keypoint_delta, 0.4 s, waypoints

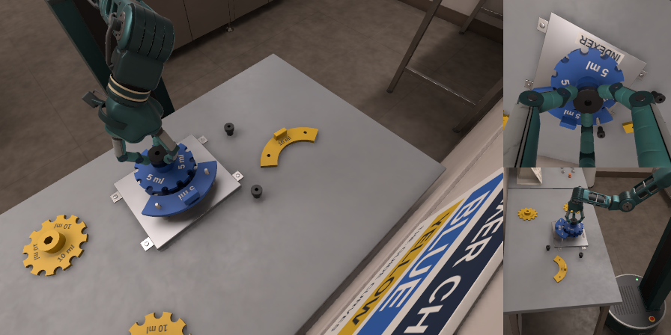R -212 452 318, 1 100 1, 81 -1 59, 33, tips 0 -23 151, 22 13 151, -23 13 152. Base. Camera 575, -3 85 53, 100 3 0

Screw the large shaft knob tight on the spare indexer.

R502499498484500528514501472t500499500i501500500m499501500 B500500500
